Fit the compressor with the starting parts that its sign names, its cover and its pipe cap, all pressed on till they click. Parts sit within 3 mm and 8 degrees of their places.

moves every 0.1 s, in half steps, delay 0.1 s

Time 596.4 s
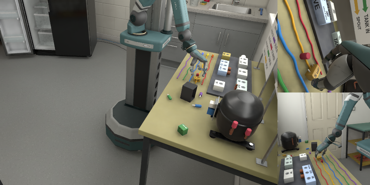C534 R595650524491588454598500481029t515517624i515577625m506544574e540524578

R498520496
R500510498
Ri500501500
Rt500499500
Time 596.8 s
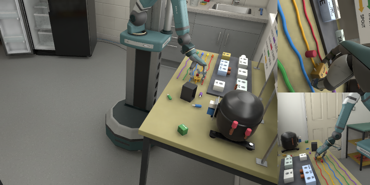C534 R595653523491588454598500481031t515515624i515579625m506544575e542526576

hold
Rt500505500i500495500
hold
Rt500505500i500495500
Rt500504500i500495500
Rt500504500i500495500
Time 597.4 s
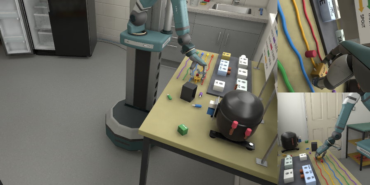C534 R595653523491588454598500481024t515520624i515574625m506544575e542526576

Rt500504500i500495500
Rt500501500i500498500
Rt500504499i500495499m500500499
Rt501508498i501491498m500500497
Rt500510498i501490498
R498496500m500500497
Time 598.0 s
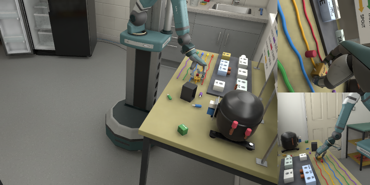C534 R595653523491588454598500481019t515522624i515570625m506544572e542526576

R498482500t500511498i501489498m500500497
R500466496500502500500t501511498m500500497
R503448474500504500500m500500497
R504434446500508500500
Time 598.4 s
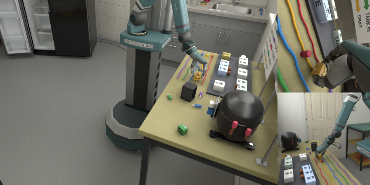C534 R595646521491588454598500480019t515523624i515570626m506544569e538522579

R504432424500512500500m500500497
R504436412500512500500
R504440406500512500500m500500497
R503444402500512500500
